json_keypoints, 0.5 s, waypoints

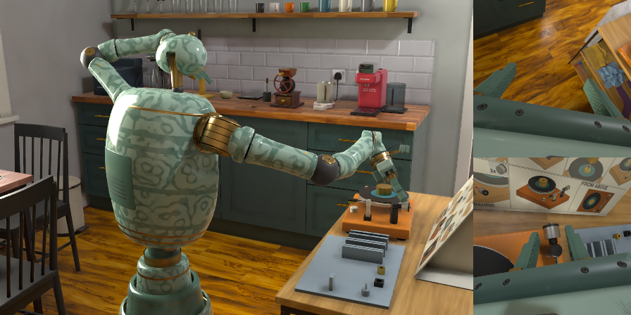R 583 -519 129, -5 -69 -72, -75 -45 49, 42. L 411 320 441, 66 -16 -73, -24 -97 0, 110. Base. Camera -807 -1450 724, 59 76 -28, 79 -62 -1
{"right": {"points": [589.5, -435.5, 215.2, 606.1, -504.7, 113.9, 559.9, -532.4, 144.0]}, "left": {"points": [331.5, 339.1, 529.2, 395.3, 257.0, 440.8, 426.2, 383.3, 441.4]}, "base": [0.0, 0.0, 0.000]}

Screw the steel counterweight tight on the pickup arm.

{"right": {"points": [484.5, -374.7, 234.5, 553.6, -430.4, 148.0, 500.7, -462.1, 148.2]}, "left": {"points": [331.1, 338.8, 529.4, 394.9, 256.7, 441.0, 425.9, 383.0, 441.6]}}
